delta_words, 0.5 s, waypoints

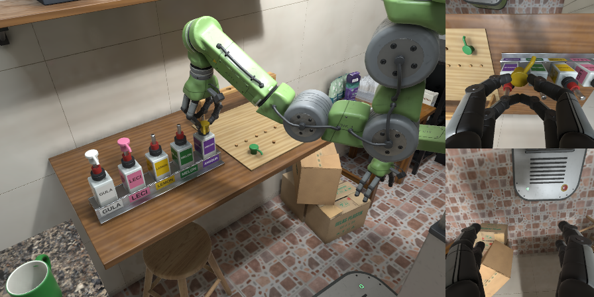R 552 872 928, 0 100 0, -85 0 -53, 126, tips 18 -74 147, 18 74 147, -18 74 147, -18 -74 147. L -80 473 811, -10 98 16, -81 1 -58, 22, tips 19 18 146, 18 -20 146, -18 -4 141, -18 5 141. Base. Camera 1584, -2 58 81, 100 3 0

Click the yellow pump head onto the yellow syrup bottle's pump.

R right 0 tipaway 0 L left 115 up 25 near 35 ccw 27 close 15t500463478i500551463m500533474r500466474 B500500500
